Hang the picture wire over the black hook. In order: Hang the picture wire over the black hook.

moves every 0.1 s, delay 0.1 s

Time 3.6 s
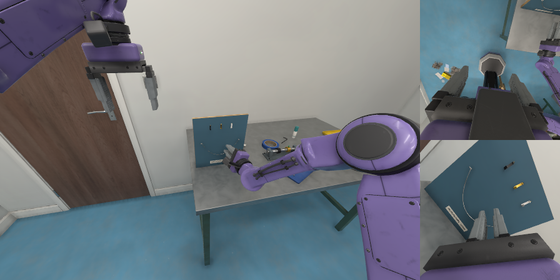C533 R517606392461506592522404516018e566536298 L451533334500600500599500515094e436522265

R484526500508485478500
R488522501506488482500
R491515500504492488500
R496508500
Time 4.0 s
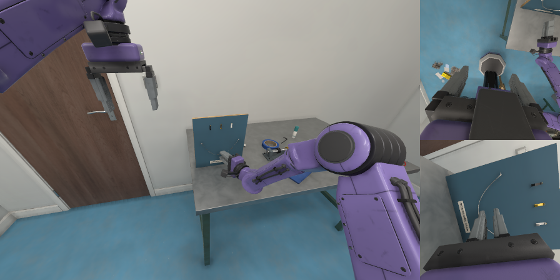C533 R513615392449510586496400509018e562540302 L451533334500600500599500515094e436522265

hold
hold
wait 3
R493507503501497501500
R485514508502494501500
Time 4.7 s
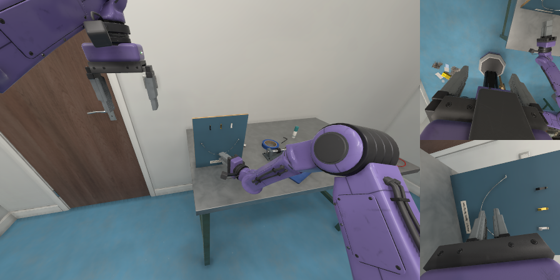C533 R512615392448510585495400508018e561541303 L451533334500600500599500515094e436522265

R480519514503492502500
R480517518504492503500
R484513519504492503500
R488508517504493502500
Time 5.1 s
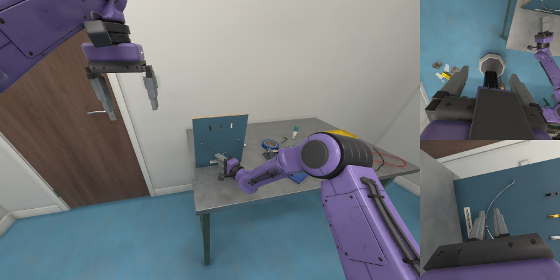C533 R505621397441505580497400504018e559552309 L451533334500600500599500515094e436522265

R493504515503495502500
R496502512502496501500
R497501510501497501500
R498500508
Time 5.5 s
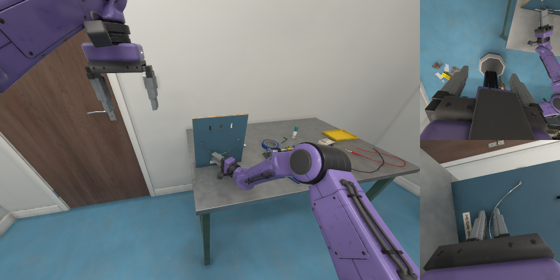C533 R502623403435501576499400501018e559558312 L451533334500600500599500515094e436522265

hold
hold
hold
R500500500500500500482
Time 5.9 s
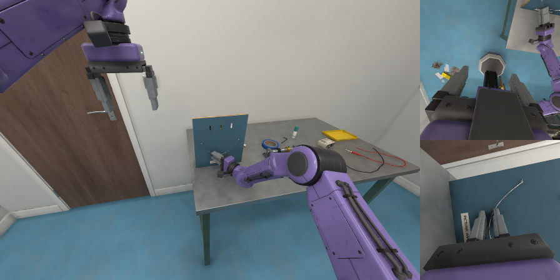C533 R502623404434501576500400500018e558559312 L451533334500600500599500515094e436522265

hold
hold
hold
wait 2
R501494497499503501500
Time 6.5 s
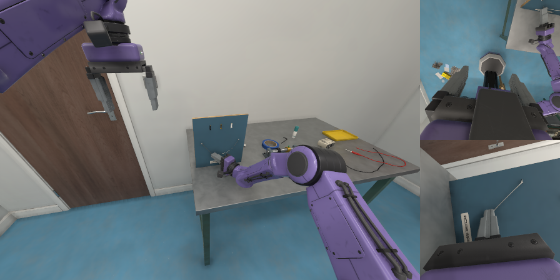C533 R502623404434501575500400500000e558559312 L451533334500600500599500515094e436522265

R501488495497506503500
R500479493495509504500
R498472492494511505500
R496464492493513505500e493464482
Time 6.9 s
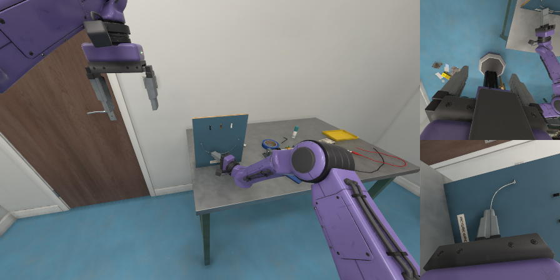C533 R502618403440502580503400504000e559555310 L451533334500600500599500515094e436522265

R495458493492515506500
R493453495492515506500
R493451496492515506500
R493453498492515506500
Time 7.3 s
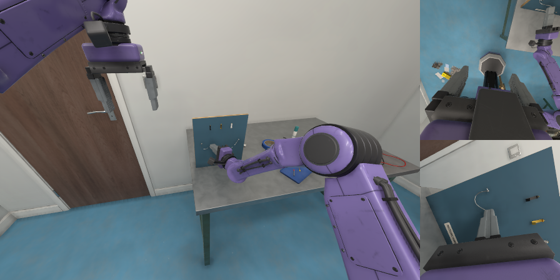C533 R500601400457506590513402513000e555538301 L451533334500600500599500515094e436522265

R495456500492514506500
R495463501493512505500
R497470501495510504500
R498478501496508503500
